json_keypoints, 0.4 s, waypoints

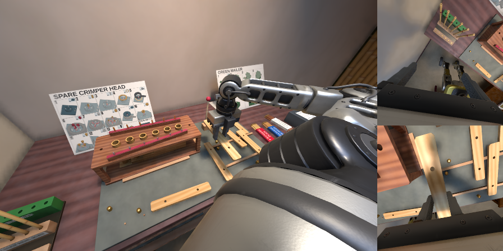R 266 -417 155, 0 -1 -100, -41 -91 1, 33. L 371 291 454, 0 0 -100, 0 -100 0, 110. Base. Head -46 40. Camera 99 -61 522, 53 -55 -64, -72 -70 0
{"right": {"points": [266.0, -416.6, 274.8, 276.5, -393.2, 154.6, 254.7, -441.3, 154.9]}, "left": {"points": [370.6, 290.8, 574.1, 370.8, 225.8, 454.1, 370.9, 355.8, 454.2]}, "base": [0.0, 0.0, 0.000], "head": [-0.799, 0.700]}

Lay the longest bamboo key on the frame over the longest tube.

{"right": {"points": [357.5, -290.9, 326.5, 360.8, -281.3, 206.5, 352.9, -299.8, 206.5]}, "left": {"points": [370.7, 291.0, 573.9, 370.9, 226.0, 454.0, 371.0, 356.0, 453.9]}, "base": [-0.2, -0.1, 0.000], "head": [-0.798, 0.700]}
